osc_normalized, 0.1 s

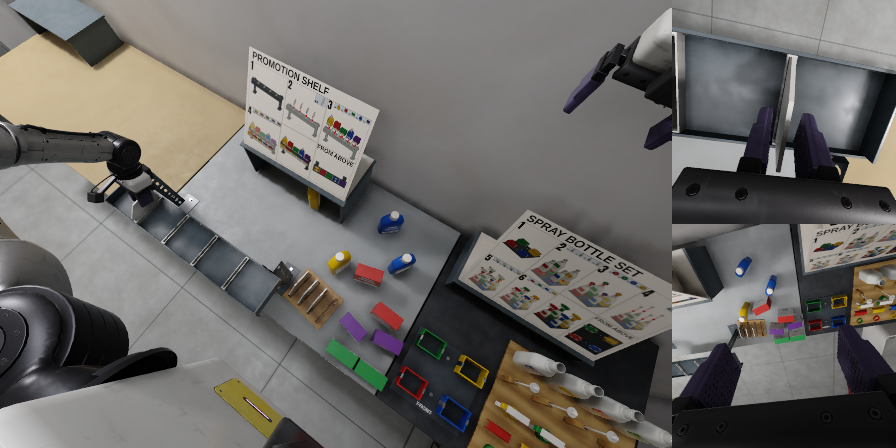R 629 -123 1519, 0 0 -100, 0 -100 0, 94. L 183 704 1081, -34 0 -94, -1 100 0, 24. Base. Head 34 69. Camera 206 32 1799, 30 20 -93, 57 -82 0

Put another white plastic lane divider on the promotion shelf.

[0.000, 0.000, 0.000, 0.000, 0.000, 0.000, -1.00, 0.000, 0.000, 0.031, 0.000, 0.000, 0.000, 0.49, 0.000, 0.000, 0.000, 0.000, 0.000]
